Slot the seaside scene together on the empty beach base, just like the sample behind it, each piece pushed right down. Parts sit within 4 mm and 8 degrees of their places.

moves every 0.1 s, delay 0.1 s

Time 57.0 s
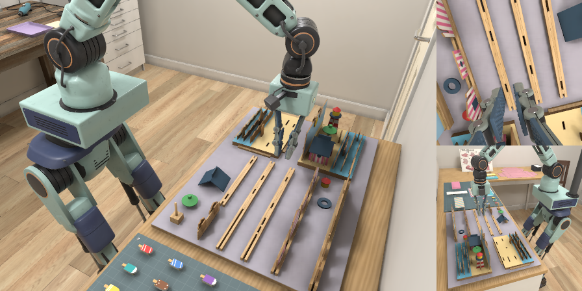C537 R541630416499600500411499546016e469513430

R504504446
R504506447
R504508450
R503511459
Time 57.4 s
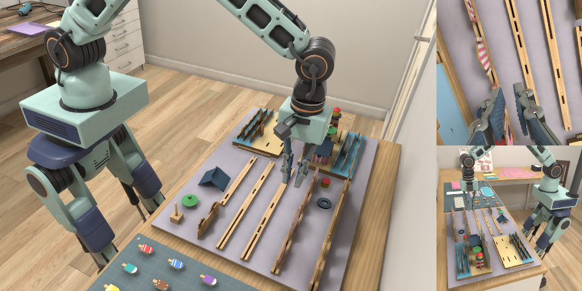C537 R543632393499600500411499546016e471520419

R502514474
R501518488
R501521496
R500520500
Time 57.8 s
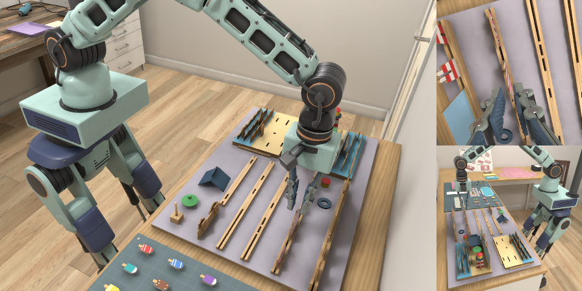C537 R543638380499600500411499546016e473527412

R500515501
R500509501
R500504500
hold
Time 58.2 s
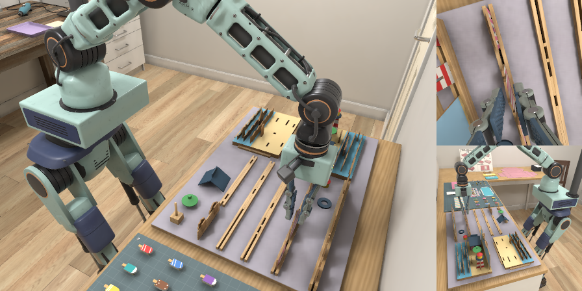C537 R543645380499600500411499546016e475530411

hold
hold
R500499500500500500484
hold
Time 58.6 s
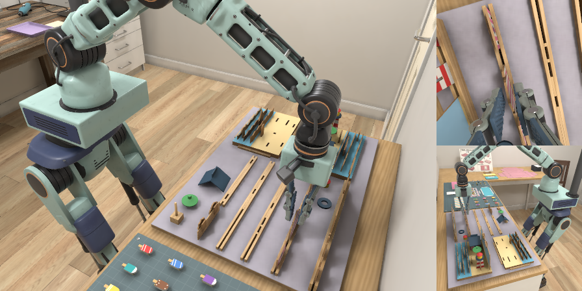C537 R543645380499600500411499546015e475530411

hold
hold
hold
hold
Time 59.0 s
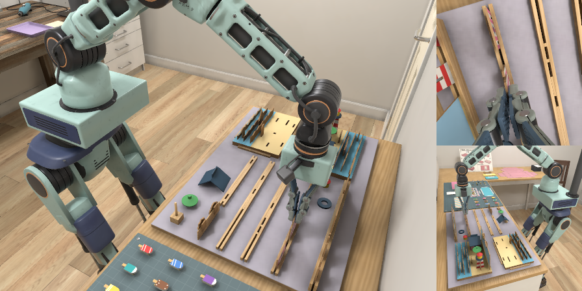C537 R543645380499600500411499546002e475530411

R500495500
R501486500
R501478503
R501475508
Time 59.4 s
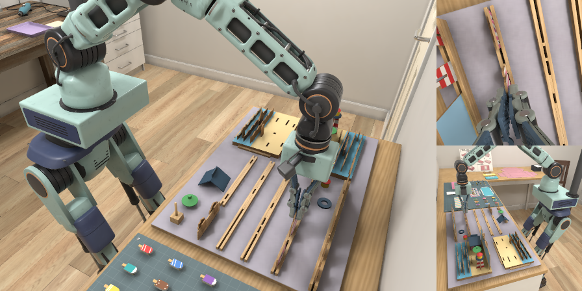C537 R544641380499600500411500546002e474529412

R503477520
R505482535
R506488547e501484526
R506493551e503486528
